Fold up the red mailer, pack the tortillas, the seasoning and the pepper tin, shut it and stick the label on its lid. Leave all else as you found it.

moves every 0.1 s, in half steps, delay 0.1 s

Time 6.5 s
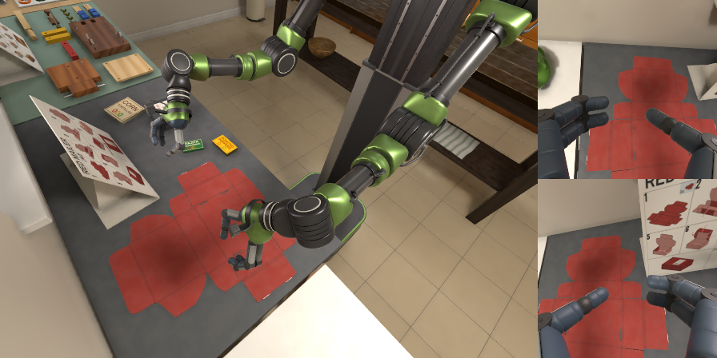C554 R435653382461580454435511575045t500468629i512530630m488530630e519620467 L489653309445580477449489585044t500531630i512470631m488470631e591608368

R502562502e498550498 L502562502e498548496
R502560502e498550498 L502560502e498548496
R502554502e498550498 L502554502e498546496
R502548502e498548496 L504550502e498546496
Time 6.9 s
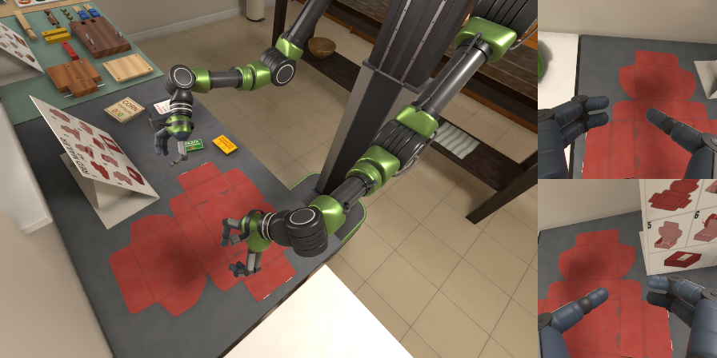C554 R435664382461580454435511575045t500468629i512530630m488530630e519630467 L489664309445580477449489585044t500531630i512470631m488470631e591617368

R504548502e498548496 L504548502e498546496
R504548500e498548496 L504548502e498546496
R502546500e496548496 L502546502e496546496
R502550500e496548496 L502550502e496546496
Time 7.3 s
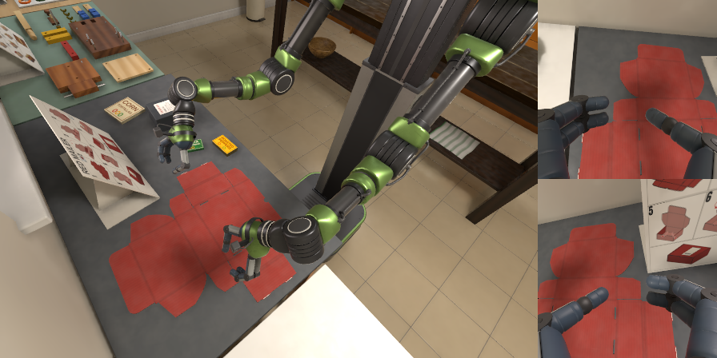C554 R436673382461580454435512575045t500468629i512530630m488530630e519639467 L489673309445580477449489585044t500531630i512470631m488470631e591626368

R502548502e496548496 L502548502e496546496
R502550502e498548498 L502550502e496546496
R502546502e496548498 L502548502e496546496
R502548502e496548496 L502548502e496546496
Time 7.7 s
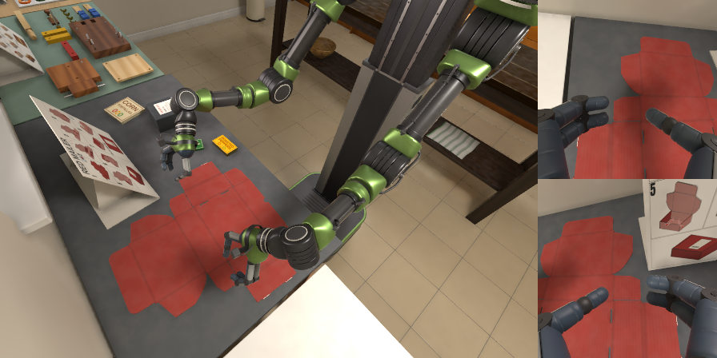C554 R436682382461580454435511575045t500468629i512530630m488530630e519648467 L489683309445580477449489585044t500531630i512470631m488470631e591636368

R502550502e496548496 L502548500e496546496
R502550502e496548496 L502548500e496546496
R502548502e496548496 L502548502e498546496
R502542500e496546496 L502542502e498546498
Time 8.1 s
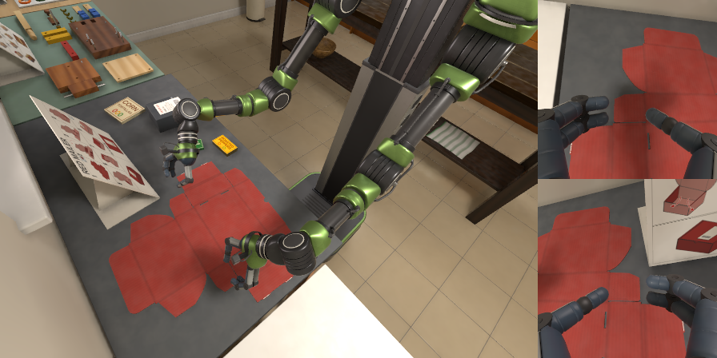C554 R436692382461580454435511575045t500468629i512530630m488530630e519658467 L489692309445580477449489585044t500531630i512470631m488470631e591645368

R502534500e496544496 L502534502e498546498
R502520500e496530496 L502522502e498530498
R502508502
hold
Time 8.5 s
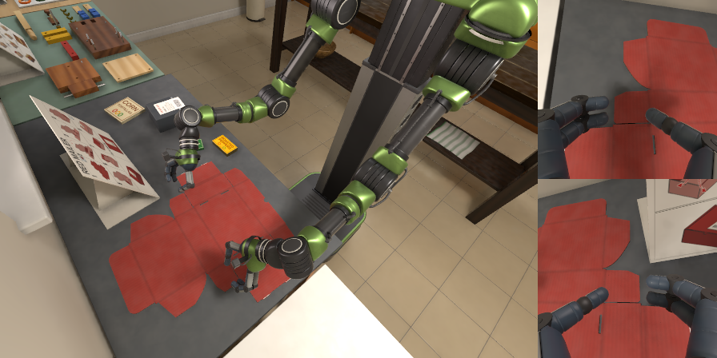C554 R436698382461580454435512575045t500468629i512530630m488530630e519666467 L489698309445580477449489585044t500531630i512470631m488470631e591654368

hold
R502528502 L502526502500498500500
R502556500 L502552502
R504570500500498500500 L504568502
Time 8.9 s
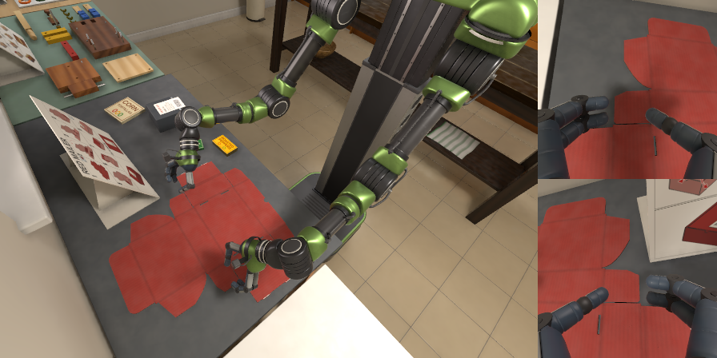C554 R436700382461580454435511575045t500468629i512530630m488530630e519666467 L489700309445580477448489585044t500531630i512470631m488470631e591654368

R506564499 L504562502
R506550499 L504552504
R508538501500500502500 L505538508
R512522501 L503522514
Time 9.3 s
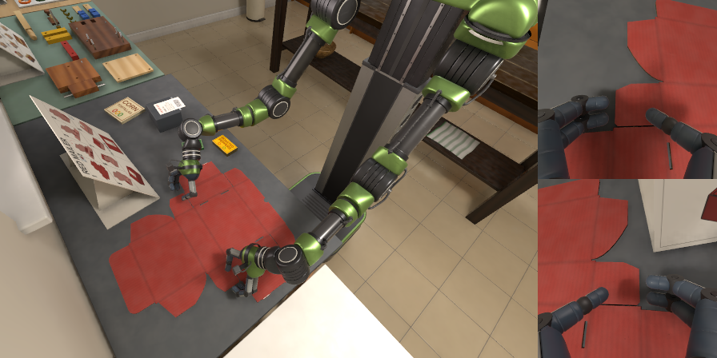C554 R436711382462580454435511575045t500468629i512530630m488530630e519667467 L489711309445580477448489585044t500531630i512470631m488470631e590653367

R516510500 L506510517
R518500498 L506502517
R522498496502500498500 L508498517
R529500489505496493500 L521498510506496495500
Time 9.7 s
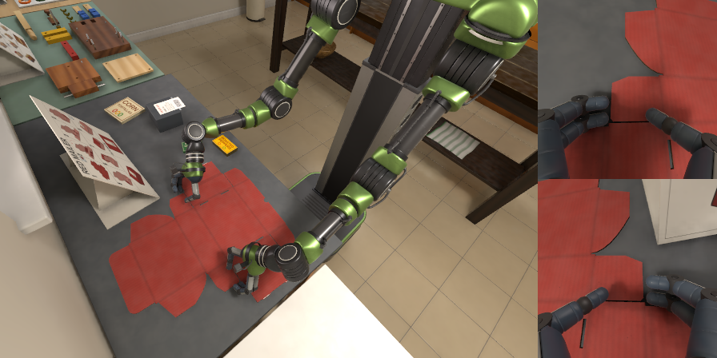C554 R439713382461580454435511575045t500468629i512530630m488530630e521668468 L490713312445580477448489585044t500531630i512470631m488470631e591655369

R534500482511494487500 L536500502509494489500
R540500478514492482500 L548500495512492485500
R544500477514492480500 L552500495512492483500
R547502487514492480500 L554500498514492484500
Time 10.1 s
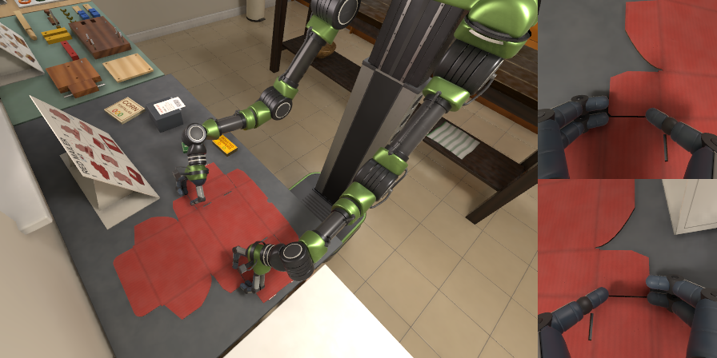C554 R445714378469586458433511573045t500468629i512530630m488531630e521667465 L496714312451585479444488582044t500531630i512470631m488470631e594657370

R546502499514494482500 L553502503512492485500
R545502511512494485500m500499501 L550500513511494487500
R544502518511496487500 L546500521509498489500
R543502524509498489500 L545500527509500489500
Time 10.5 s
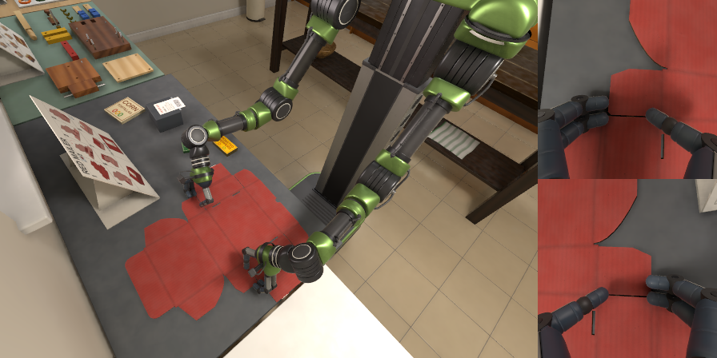C554 R453714378480591465431512571045t500468629i512530630m488531630e521666463 L505714313460590484440487579044t500531630i512470631m488470631e597660371

R543502528509500489500 L543502530507500491500m500499500
R541502530507500491500 L543502530507500491500
R541502530505498491500m500500501 L544502532507500493500
R541502530505498493500 L544500532507500493500
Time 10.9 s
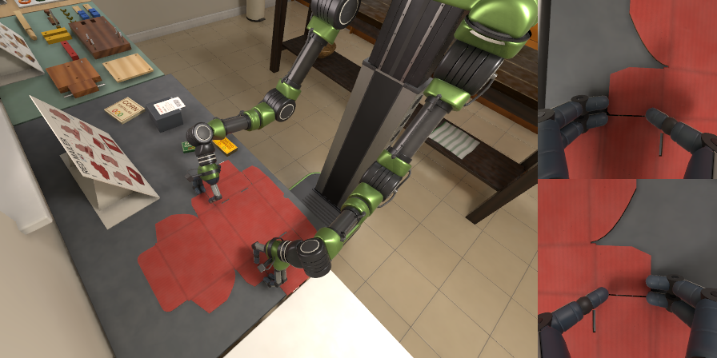C554 R460714383485594470431512572045t500468629i512530630m488530630e524669465 L513714318465593488439487578044t500531630i512470631m488469630e602664374

R541502530505500493500 L544500532505500493500
R540502532503500494500 L542500532505500493500
R540502532503500494500 L542500532505500493500
R540502532 L542500532505500493500m500501501
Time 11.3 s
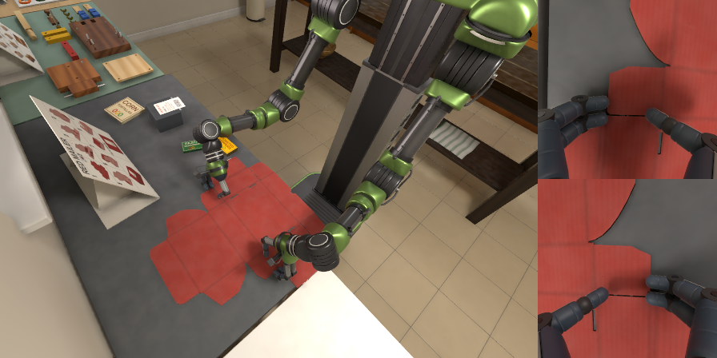C554 R468714389489596473431513572044t500468629i512530630m488529630e529672469 L521714324469595491438487578045t500531630i512470631m488469630e606668379

R540502532502500496500m500502502 L542500532505500493500
R540502532502500496500 L542500534
R540502534 L542502534504500496500
R540502534502502498500 L542502534504500496500
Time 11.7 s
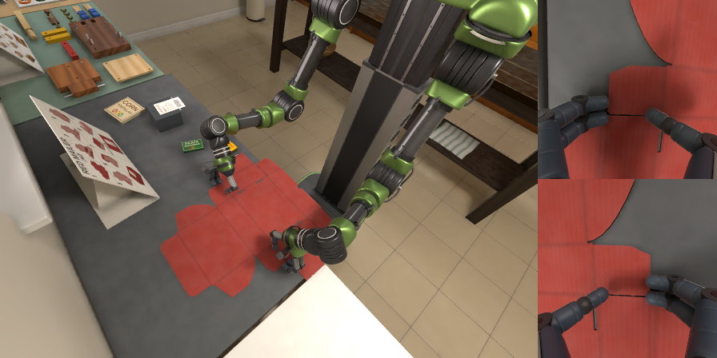C554 R474714394491596474431513572044t500468629i512530630m488530631e534675473 L528714330472596494438487577044t500531630i512470631m488470631e611672383

R540502534502502498500m500503501 L542500534
R540502532m500503501 L542500534504500498500m500499500
R540502532502500498500 L540500534
R540502534 L540500534
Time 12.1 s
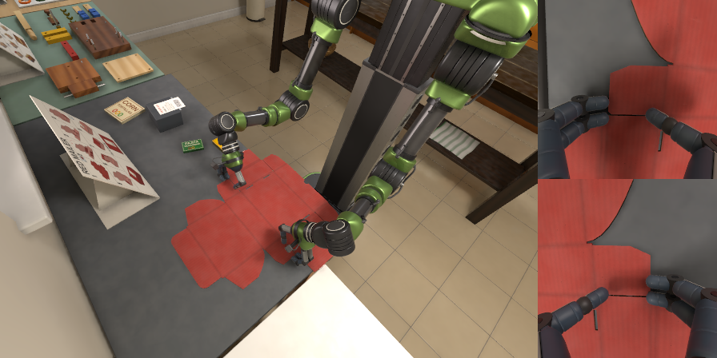C554 R481715400492597476432513572045t500468629i512530630m488530630e541678478 L536715336474597496438487577044t500531630i512470631m488470631e616675389

R540502534500502498500 L542500534502500498500
R540502534 L542500536m500499500
R535502530 L537500530
R512496521m500502502 L521494512
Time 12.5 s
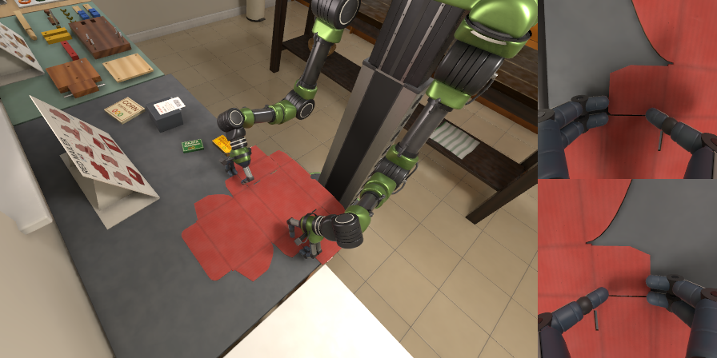C554 R488715406493597476433513573045t500468629i512530630m488531630e547680483 L543715342475597496438487577044t500531630i512470631m488469631e622678395

R491490509 L505488489
R480478500 L496476480
R484470498m500499499 L496470484
R492474501 L499476494
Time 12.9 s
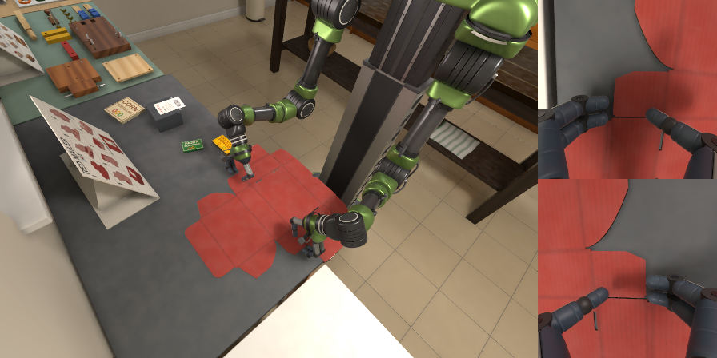C554 R487712407493597476433513573046t500468629i512530630m488532632e548680484 L544712341475597497438487577044t500531630i512470631m488469630e623678395

L502486500
Rm500499499
hold
hold
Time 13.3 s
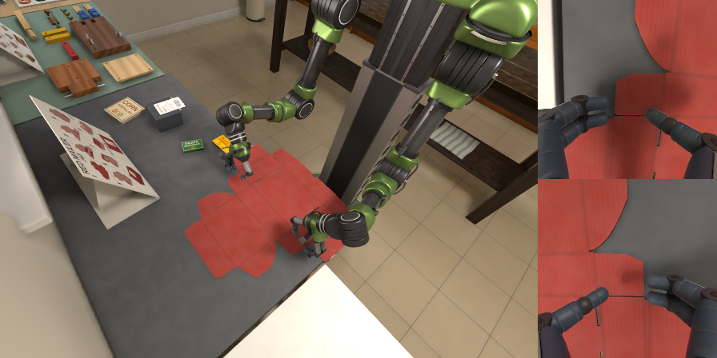C554 R487710407493597476433513573045t500468629i512530630m488531631e547680483 L544710340475597497438487577044t500531630i512470631m488469630e622678394

hold
R498500498 L500498500 B499501498
R495498492500498500500 L500498498500498500500 B497504496
R491498489 L498498496500496500500 B494507493
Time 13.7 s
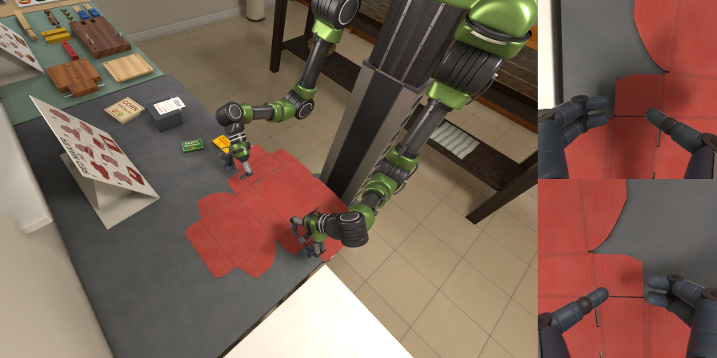C554 R486710408493597476433513573045t500468629i512530630m488530630e547679483 L544710340475597497438487577044t500531630i512470631m488469631e622678394

R488496483500496500500 L497498492 B492508491
R486498481500496500500 L497498492500496502500 B492509490
R482498482500494500500 L495498492500494502500 B492510489
R480500482 L493500493500494500500 B492510489
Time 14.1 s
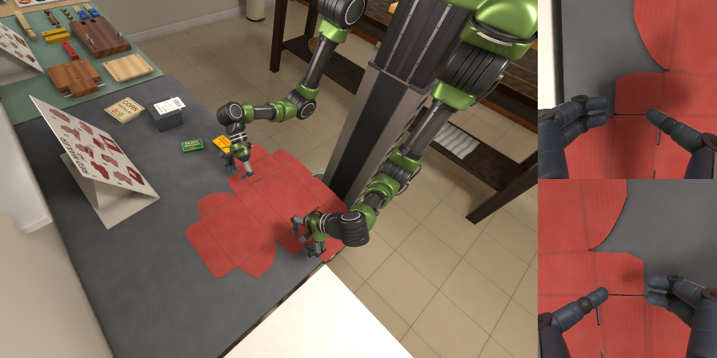C554 R487710408493597476434514573045t500468629i512530630m488530630e548679482 L544710341475597497438486577044t500531630i512470631m488469630e624677393

R484500484500496500500 L493500493 B493508491
R489498489 L495500494500496500500 B495506494
R493500495500498500500 B497503497
hold
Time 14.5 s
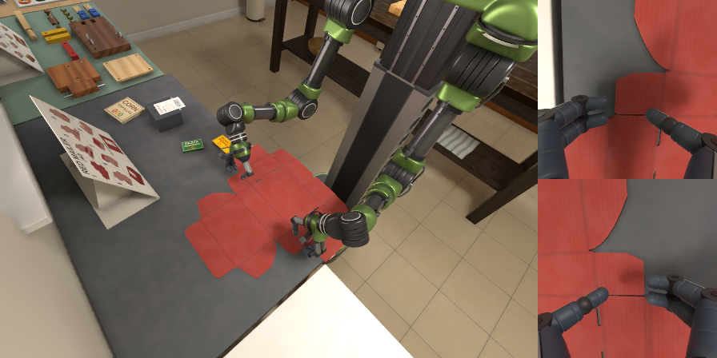C554 R487710407493597476434513574045t500468629i512530630m488530630e550677480 L544710340475597497438486577044t500531630i512470631m488469631e626677391

hold
hold
hold
hold
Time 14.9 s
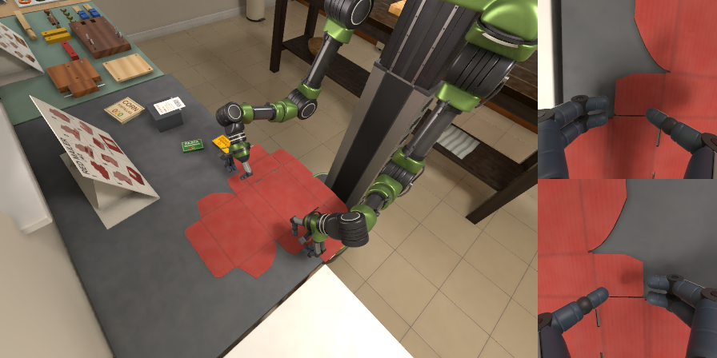C554 R487710407493597476433513573045t500468629i512530630m488530630e549677480 L544710340475597497437486577044t500531630i512470631m488469631e626677391

hold
hold
Re500492500 Le500492500
R500500500 L500500502
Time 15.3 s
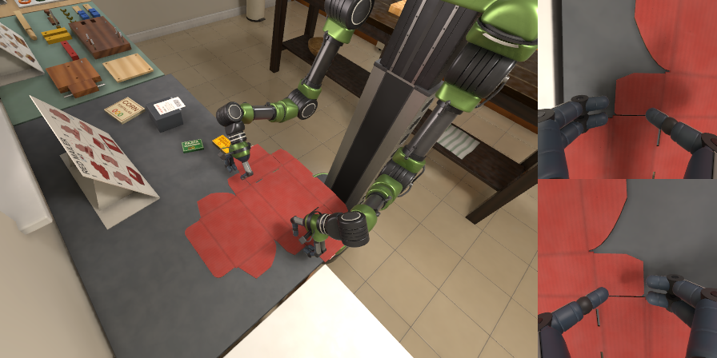C554 R487710407493597476433513573045t500468629i512530630m488530630e549677480 L544710340475597497437486577044t500531630i512470631m488469631e626677391

Re502480500 Le500480502
Re502474502 Le502474502
R502500502e504466502 L502500500e502466502
Re504464502 Le502464502
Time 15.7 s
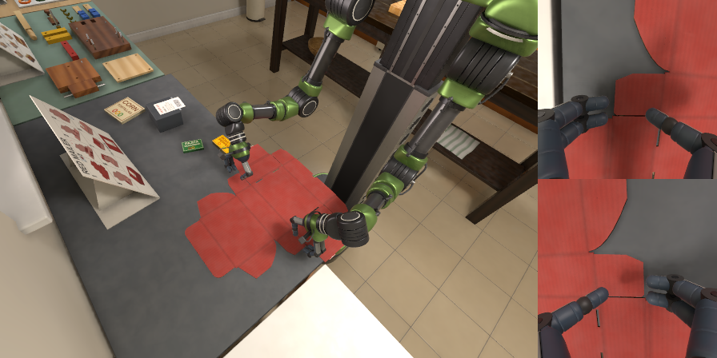C554 R487710407493597476433513573045t500468629i512530630m488530630e550674480 L544710340475597497437486577044t500531630i512470631m488469630e626674391

Re504460502 Le502460502
Re502456502 Le502456502
Re502452502 Le502454502
Re502452500 Le502452502
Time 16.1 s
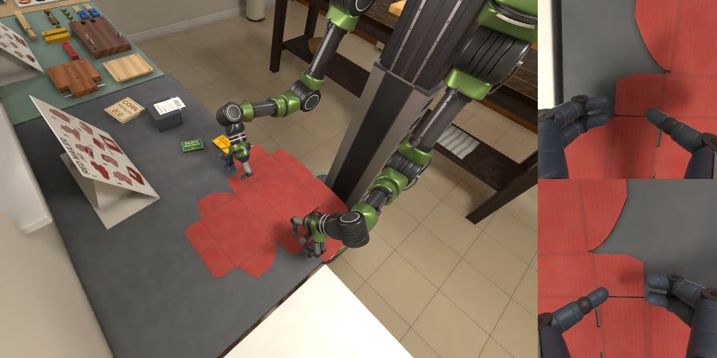C554 R487710407493597476433513573045t500468629i512530630m488530630e551667481 L544710340475597497437486577044t500531630i512470631m488469630e627667392

Re500452500 Le500452500
Re500452500 Le500452500
Re498450498 Le498452498
Re498450498 Le498450498
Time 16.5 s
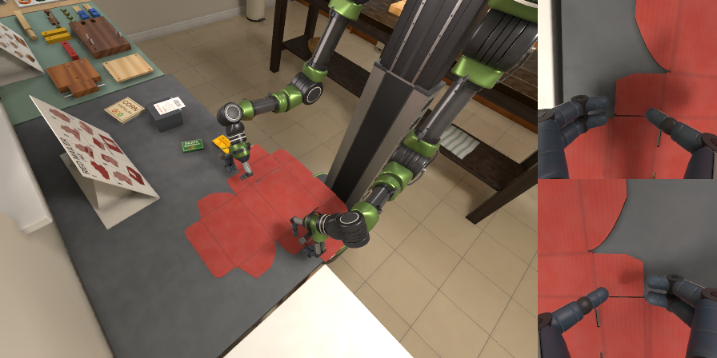C554 R487710407493597476433513573045t500468629i512530630m488530630e551659481 L544710340475597497437486577044t500531630i512470631m488469631e627659393

Re496450496 Le496450496
Re494450497 Le496450496
Re493450495 Le495450494
Re491448495 L502498502e493448495
